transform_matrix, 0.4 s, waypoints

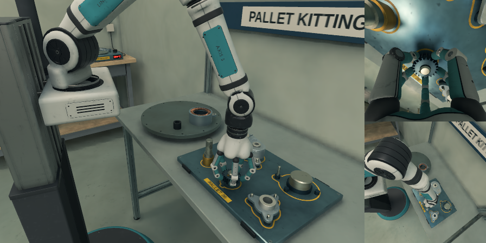R 471 -259 10, -1 1 -100, 16 -99 -1, 52, tips 0 -34 147, 33 -11 147, 20 28 146, -20 28 147, -33 -11 147. Base. Camera 110 -765 497, 32 84 -44, 94 -35 0
matrix: 0.987 0.158 -0.006 0.471 0.158 -0.987 0.006 -0.259 -0.005 -0.007 -1.000 0.010; gripper: 0.052; thumb: 0.000 -0.034 0.147; index: 0.033 -0.011 0.147; middle: 0.020 0.028 0.146; ring: -0.020 0.028 0.147; little: -0.033 -0.011 0.147
base: 0.000 0.000 0.000

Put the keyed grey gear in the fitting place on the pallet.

matrix: 0.987 0.158 -0.004 0.471 0.158 -0.987 0.005 -0.259 -0.004 -0.006 -1.000 0.012; gripper: 0.056; thumb: 0.000 -0.036 0.147; index: 0.035 -0.011 0.147; middle: 0.022 0.029 0.146; ring: -0.022 0.030 0.147; little: -0.034 -0.011 0.147
